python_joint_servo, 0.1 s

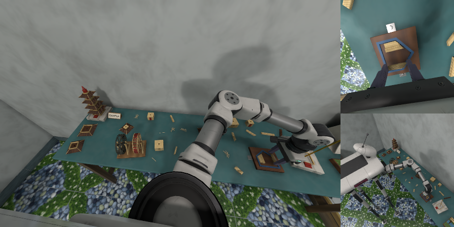R joints 18 95 104 83 83 78 -10, 545 -494 51, 1 2 -100, 100 0 1, 50. Torso joints 628. Base. Camera 248 10 638, 67 9 -74, 13 -99 0
arm.servo_j([0.320, 1.661, 1.812, 1.452, 1.454, 1.364, -0.176])
arm.gripper.move(0.050)
torso.move(0.628)
base.move(0.000, 0.000, 0.000)

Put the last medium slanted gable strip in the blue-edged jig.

arm.servo_j([0.320, 1.649, 1.821, 1.450, 1.469, 1.346, -0.177])
arm.gripper.move(0.047)
